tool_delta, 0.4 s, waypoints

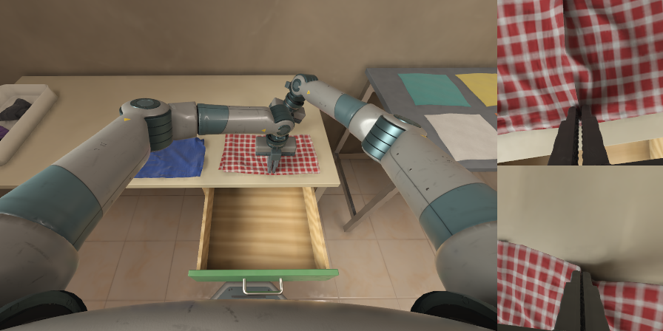R 92 679 631, -37 93 0, 93 37 -1, 2. L 87 687 462, 0 100 3, 100 0 -2, 6. Base. Head 0 55. Camera 1501, 0 82 57, 100 0 0

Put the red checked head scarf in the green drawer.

R500500500500500500499 L503499502500502500495 B500500500 E501500
